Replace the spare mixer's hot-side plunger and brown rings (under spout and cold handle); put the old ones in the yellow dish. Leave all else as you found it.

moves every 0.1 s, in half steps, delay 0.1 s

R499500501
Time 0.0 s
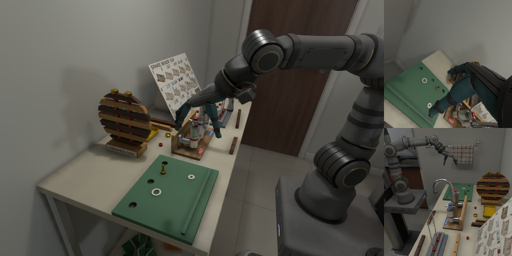C529 R512561362500600500405500530081t513490603i520589604m505590605e615520369

hold
Ri501500500
Rm501500500
Ri502500500m502500500
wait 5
R500494503
R500482503e500484500
R500466503e500466500
R499448501e500450500
R499434501e499444499
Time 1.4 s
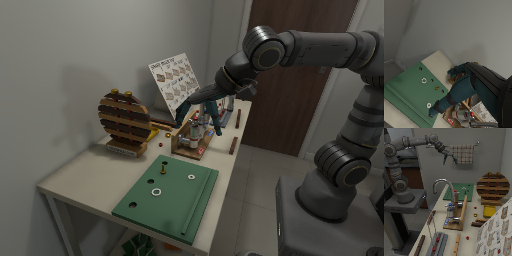C529 R512558362500600500405500530081t513490603i520589604m505590605e615519369

R499436501e500444500
R499438501e500444500
R500444503e500444500
R500444503e500444500
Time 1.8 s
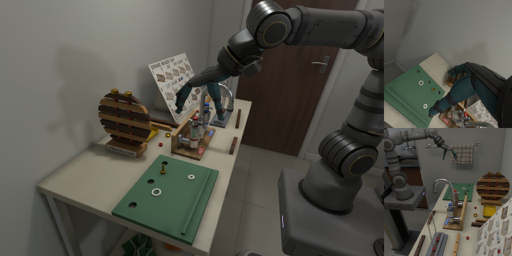C529 R512548362500600500405500530081t513490603i520589604m505590605e615509369

R500446503e500444500
R499448501e500444500
R499458501e500444500
R499474501
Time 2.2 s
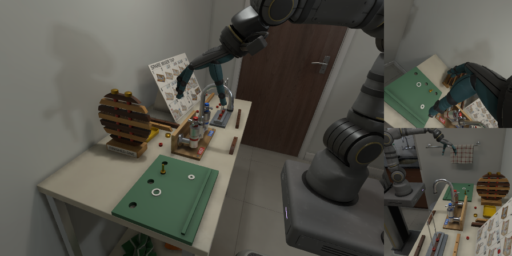C529 R512539362500600500405500530081t513490603i520589604m505590605e615500369

hold
hold
hold
hold
B501492498
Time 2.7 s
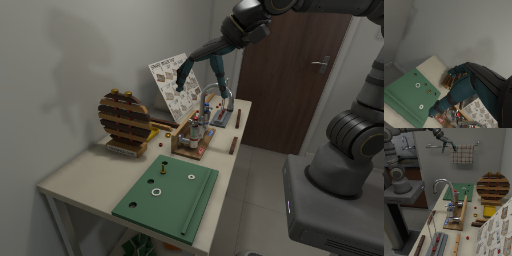C529 R512536362500600500405500530081t513490603i520589604m505590605e615496369

B502477495
B503461492
B504452491
B505450490
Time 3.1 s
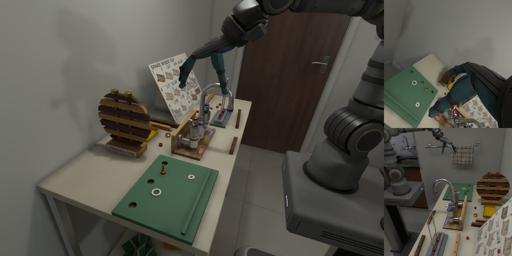C529 R514536375500600500405500532081t513490603i520589604m505590605e618496383

B504456491
B503469494
hold
hold
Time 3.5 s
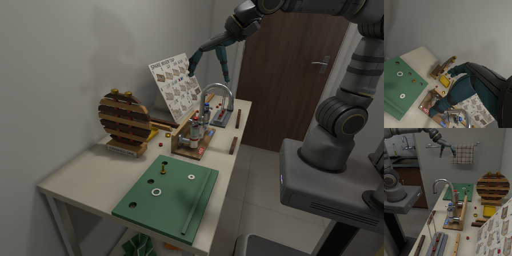C529 R518536393500600500406500534081t513490603i520589604m505590605e621496396

R497500492
hold
hold
hold
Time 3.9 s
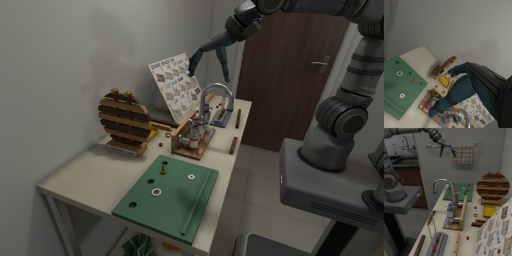C529 R518536392500600500406500534081t513490603i520589604m505590605e621496396

hold
R493488529500494500500t500502501i500495501m500497500
R485480557500486500500t500508501i500489501m500492500
R477482593500476500500t500512501i500486501m500488500
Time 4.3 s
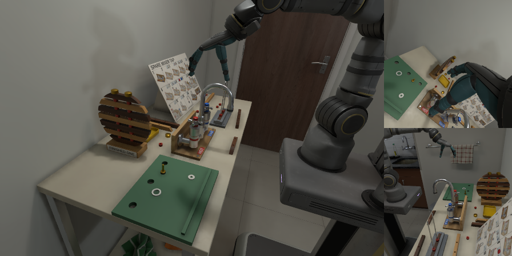C529 R517535394500600500405500532081t513490604i520586605m505588605e621496396

R472494616500470500500t500512501i500488500m500488500
R476504630500466500500i500496500m500489500
R480510637500466500500t500505499i500496500m500495500
R490510638500464500500t500503498m500496500
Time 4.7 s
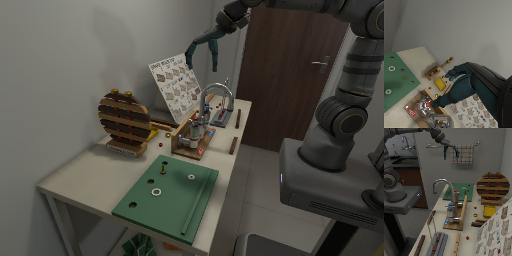C529 R513534415501600500401501514056t513504605i520573606m505573605e615496398

R500512639501464501500t500497500i500498500
R516510637501462501500t500507500i500493499m500492499
R530512633501462501500t500503500i500499500m500499500
R542522626500462500500t500509500i500498500m500497500
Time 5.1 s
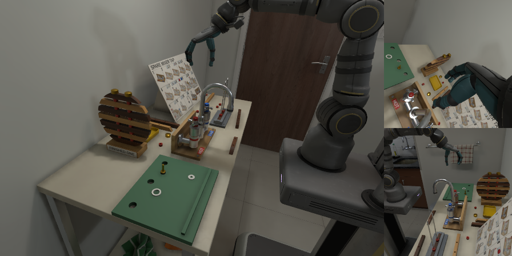C529 R514536435501600500400501496049t513507605i520568605m505568605e609497401

R550538617500462500500t500500499i500503500m500503500
R548566598500466500500m500502500
R543590580501472501500
R534612558
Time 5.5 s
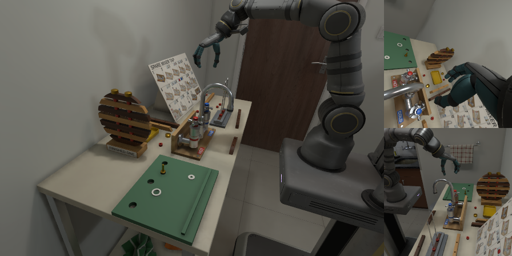C529 R522545454500600500403500474049t513509604i520570605m505570605e601500408

R524624541t500499500
R515630528500496500500
R511632518
R506624511
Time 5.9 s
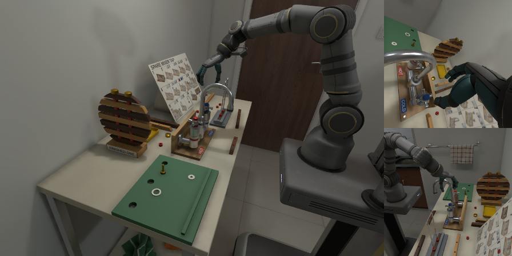C529 R525563460500600500404500471050t513508604i520570605m505571605e598501411

R504608504
R501574501
R501542501
hold
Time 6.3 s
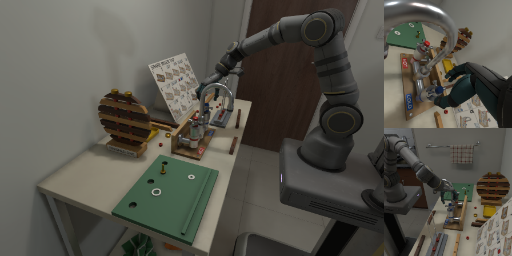C529 R526580461500600500405500470050t513508604i520570605m505571605e594504414

hold
hold
hold
R496522502500504500500t500505500i500495500m500495500
R492542503500508500500t500508500i500496500m500497500
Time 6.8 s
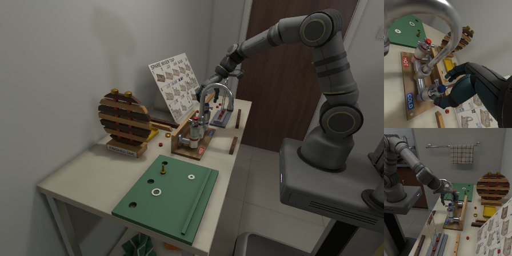C529 R526581461500600500404500470050t513508604i520570605m505570605e594504415

R493552502t500503500i500498500m500498500
R496544502t500504500i500498500m500498500
R499526501t501513498i500493499m500493498
Rt500503500i500498500m500498500
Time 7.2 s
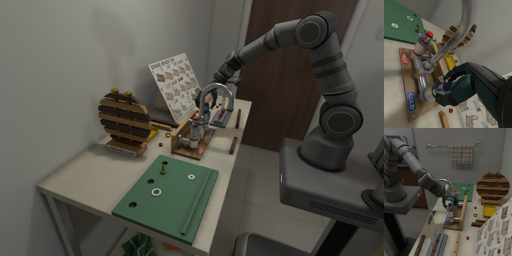C529 R525589461500600500404500474036t513516604i520565605m505565605e592506416

Rt500497500i500501500
hold
hold
hold
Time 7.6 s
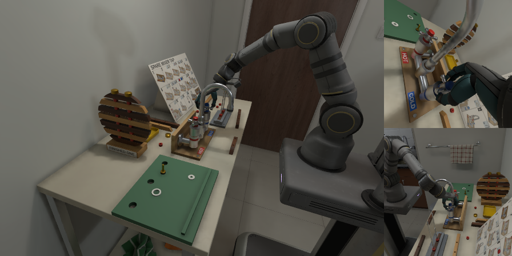C529 R525589461500600500404500474039t513514604i520565605m505565605e591506416

Rt500504500i500495500m500495500
hold
Rm500495500
Rt500504500i500496500m500495500
Ri500496500m500495500
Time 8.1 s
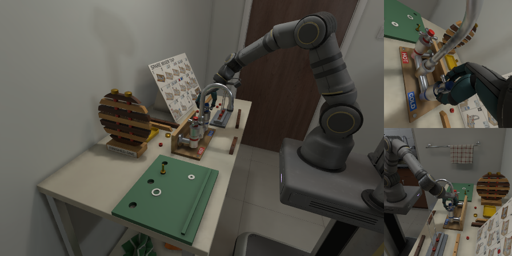C529 R525589461500600500404500474030t513518604i520560605m505560605e591506416

Rt500503500i500496500m500495500
Rt500503500i500496500m500494499
Rt500503500i500496500m500494499
Rt500504500i500496500
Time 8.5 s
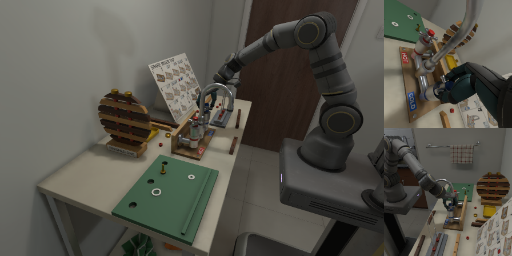C529 R525589461500600500404500474023t513521604i520556605m506556605e591506416

Rt500499500i500496500m500495500
Rt500498500i500496500m500495500
Ri500496500m500496500
Rt500504500i500499500m499497499
Rt501514497i499495498m499493496
Rt502522493i498491496m499489494
Rt502524492i498489496m499487494
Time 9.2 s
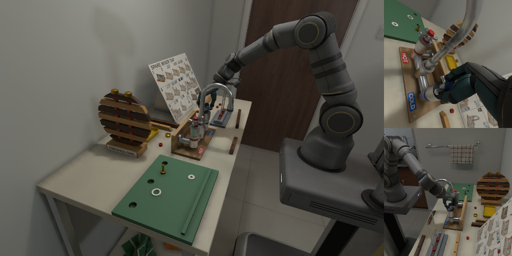C529 R525589461500600500404500473017t513522604i520551605m506552605e591506416

R500494503i498489496m499487494
R499484501
R499464501
R499438501
R520430502500490500500
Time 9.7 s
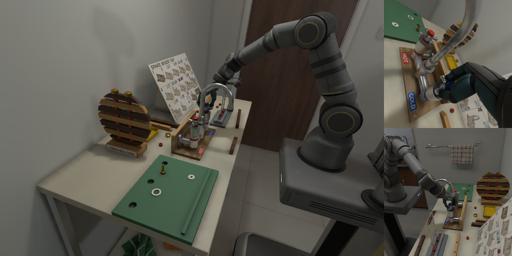C529 R525587461500600500404500474015t513523604i519550605m506551605e593505415

R555446505500470500500t501520493i499491496m499489495
R589484506499450499500t500516495i499492498m499491497
R608528507500434500500t501519494i499492497m499490496e504508525
R602572507499436499500t501521493i499490497m499489496
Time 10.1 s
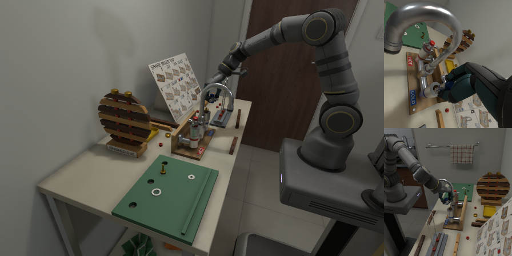C529 R534579462500600501409500458016t513523604i520550605m505552605e597503416

R585606505499452499500t501523491i498489495m499488494
R562626503i498489496
R543638501500488500500
R524634500500496500500m500489495
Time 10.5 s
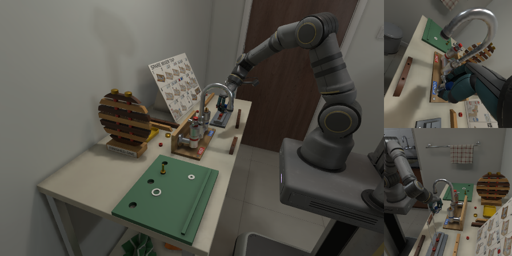C529 R546593463500600500422500437015t513523604i519550605m505551605e594507421

R514622499
R507592498
R503554500
hold
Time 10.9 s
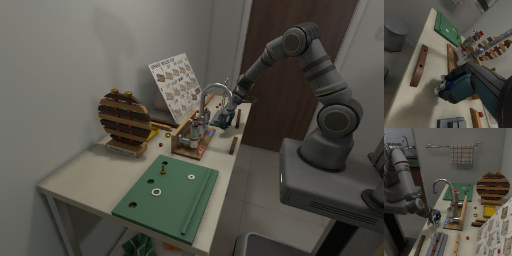C529 R550614463500600500424500435015t513523604i519550605m506551605e589514429

Rt500520494i499491497m499490496
Rt499516495i499493497m499492497
hold
R500500500
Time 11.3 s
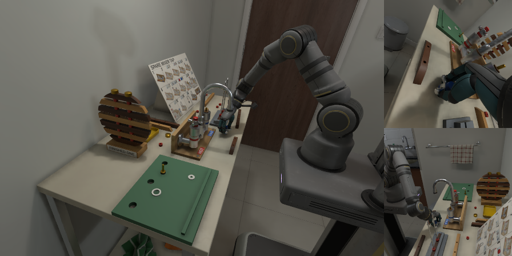C529 R550617463500600500424500435016t512523604i519550605m505552606e588515430

R500508500
R500516500
hold
R500508500
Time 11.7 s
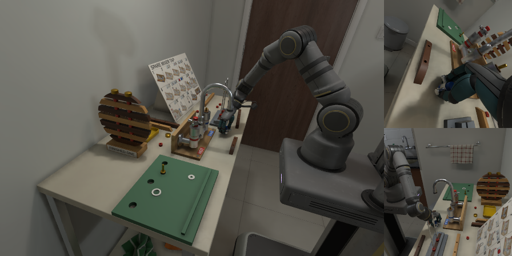C529 R550618463500600500424500436016t512523604i519550605m505552606e587516431

R500502500
hold
hold
Rt500508498i500496499m500496498
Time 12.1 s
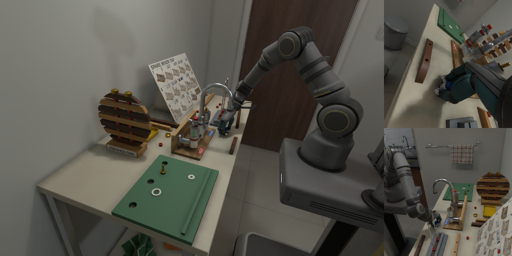C529 R550619463500600500424500435016t512523604i519550605m505552606e587516431

Rt500499500i500499500m500499500
Ri500501500m500501500
Rt500499500i500502500m500502500
Rt500499500i500503500m500503500
Rt500498500i500503500m500503500
Rt500492500i500510500m500511499
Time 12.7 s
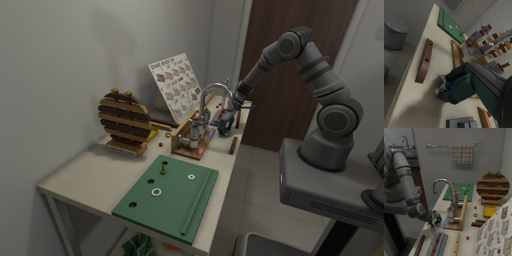C529 R550619463500600500424500435022t512520604i519554605m505555606e587516431

Rt500493500i500510500
Rt500495500i500508500
hold
hold
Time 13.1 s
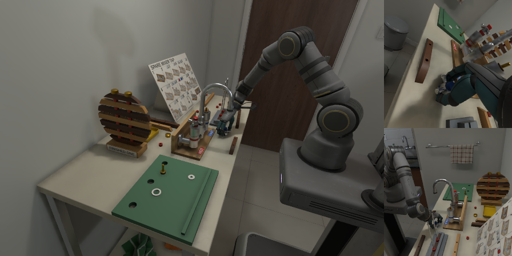C529 R550619463500600500424500435039t512514604i520564605m506565605e587516431

Rt501500500i501501500
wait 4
R500480500
R500446500
R497408500
R493380499
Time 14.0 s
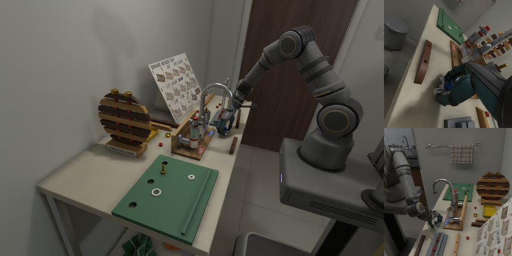C529 R550614463500600500424500435039t513514604i520564605m506565605e589513428

R484366494497502500500e532452448
R473364488496504499500
R465382487483516498500
R463412490467536494500
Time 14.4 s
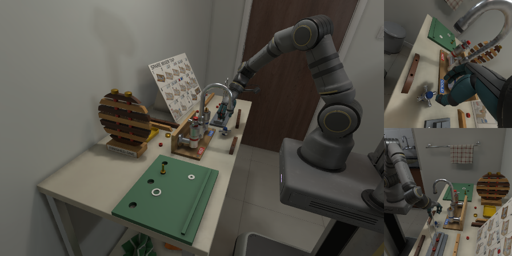C529 R548596462500600500423500436039t513514604i520564605m506565605e594507422

R461440492452552494500
R460458493443562491500
R457470491440564491500
R453478486439566493500
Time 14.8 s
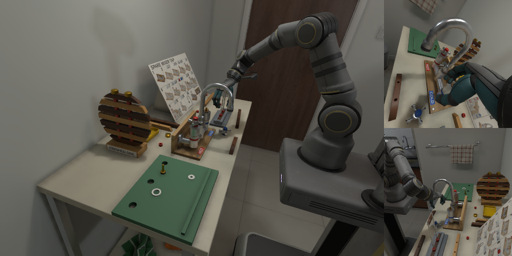C529 R541583459501597478410491458039t513514604i520564605m506565605e594506421

R447484484439566493500
R444488481439566493500
R444490481440566491500
R447492481440566491500
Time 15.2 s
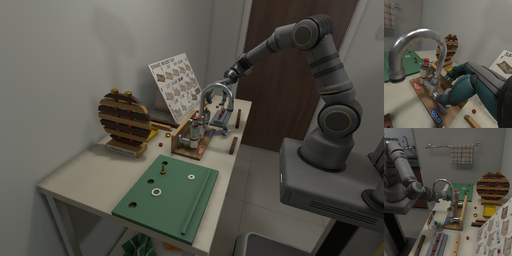C529 R533580456491584447401488497039t513514604i520564605m506565605e593507422

R453500484446560491500
R461516486457546493500
R473522488473530497500
R483520489486516498500
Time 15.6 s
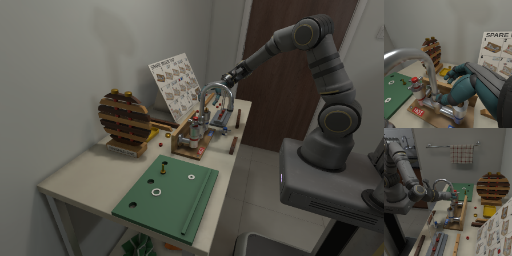C529 R524579452474566430406497533039t513514604i520564605m506565605e592507422

hold
hold
hold
R500500500
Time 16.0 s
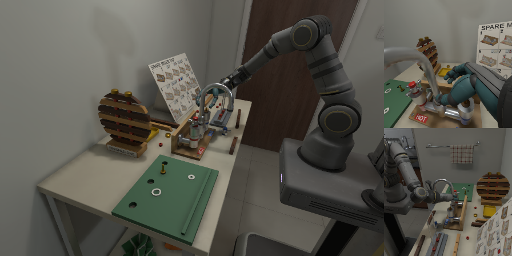C529 R522581451469562427408501540039t513514604i520564605m506565605e592508422

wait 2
R494516483501500501500t500505500i500496500m500496500
R487530469
R483534463i500496500m500496500
R486528468t500503500i499499500m500499500
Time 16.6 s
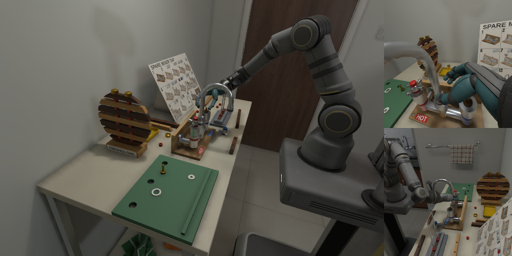C529 R521584448469562428408500539032t513517604i520561605m505562605e591508421

R491516481t501511498i499495499m500496499
Rt500501500i500499500m500499500
Rt500510498i500495499m500495499
Rt499495501i500502501m500500501
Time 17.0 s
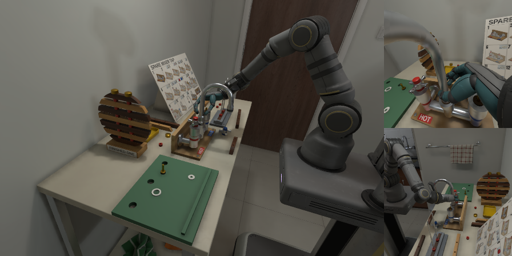C529 R519587445469562428408500539023t513523604i520558605m505559604e590508421

Rm500501501
Rt499493501
Rt500497500
Rt500503500i500497500m500497500
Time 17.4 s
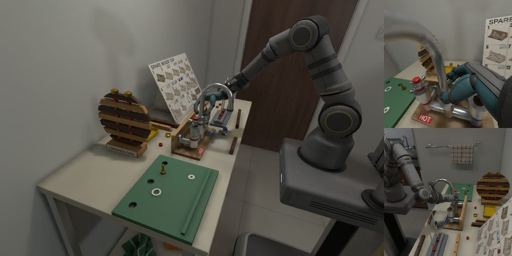C529 R519587445469562428408500540027t512520604i520559605m506559605e590508421

Rt500505500i500495500m500495500
Ri500495500m500495500
Rt500504500i500494500m500495500
Rt500504500i500494500m500495500
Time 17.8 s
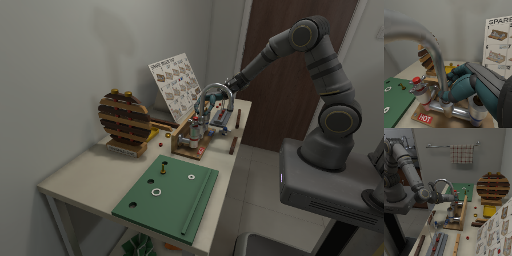C529 R519587445469562428408500540018t512524604i520554606m505554605e590508421

Ri500494500m500499500
Rt500501500i500498499m500499499
Rt502518494i498490496m499491496
Rt505534483i497482492m499482491
Rt507543472i496476488m498477487
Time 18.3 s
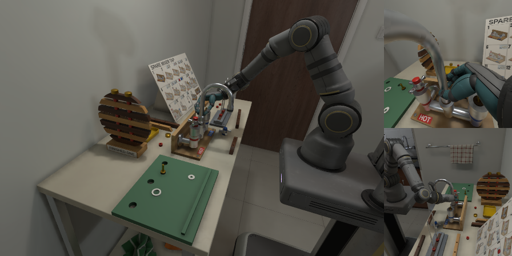C529 R519587445469562428408500540013t513527604i520552605m506553605e590508421

Ri496476488
R500494500i495475488m496477487
R500490500
R499486501
R500482503
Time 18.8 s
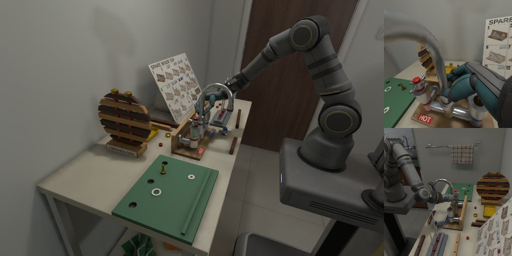C529 R519587444469562428408500540012t512528604i520551606m506553605e590508421

R500478503499500501500
R501474501
hold
Rt509542471
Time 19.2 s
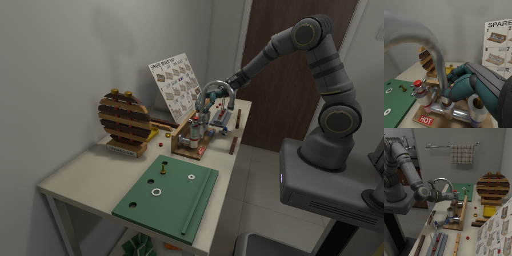C529 R519584445468562428408499540012t511527604i520550606m506552605e592507420

hold
hold
R500506500t505524490i497487495m499487495
R500514500t500499500i500499500m500499500
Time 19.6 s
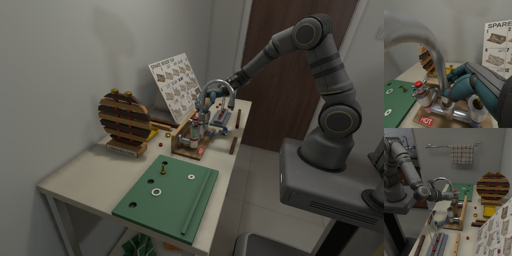C529 R519583445468562428408499540012t511527604i520551606m506552605e592507420

R499518501i500501500m500501500
R499518501t500499500i500502500m500502500
Rt500500499i500503500m500503500
R499504504t500499499i500503500m500503500
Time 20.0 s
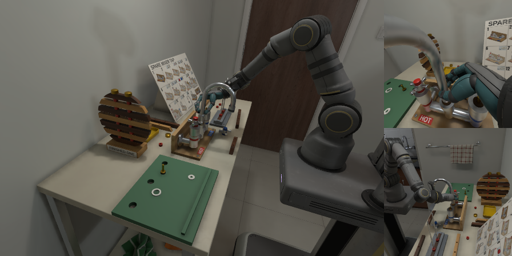C529 R519586445469561428408500540018t511523604i520553606m507554605e590508421

R505482524t500493500i500508500m499509500
R510460542504494501500t501488500i500511500m499515500
R506452546517474505500t501490501m499510500
R497454538532452510500t501496500m500503500e482518516
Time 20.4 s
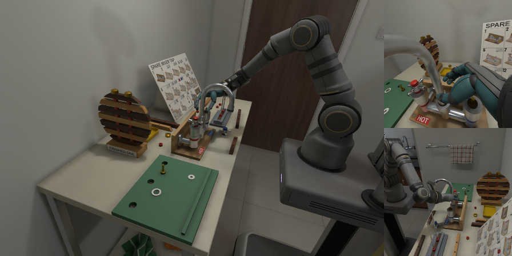C529 R520583449469562428408499538036t512515604i520561606m506565605e591508421

R486462528543436512500m500498500
R481464521549428515500
R479464514550426516500
R480464506550426516500
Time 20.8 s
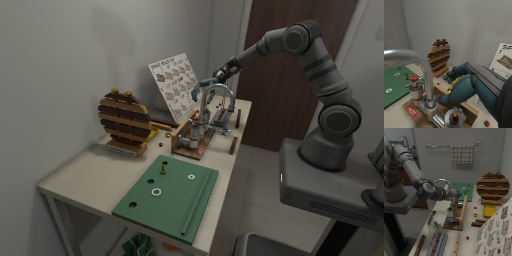C529 R519576454491579440401486497039t512513604i520565606m506565605e587513425

R481464497549426515500
R485462486549426515500
R489462474549426515500
R493462464550426516500
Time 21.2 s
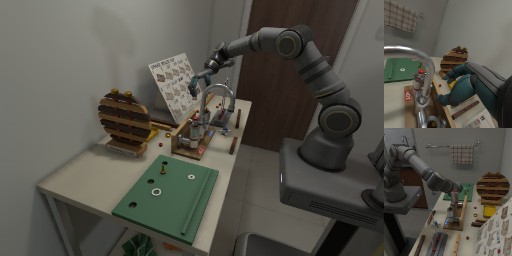C529 R517571454503592460411484457039t512513604i520565606m506565605e584515426

R497464453549426515500
R505468450547430514500
R521476454537446510500
R539486457524464506500
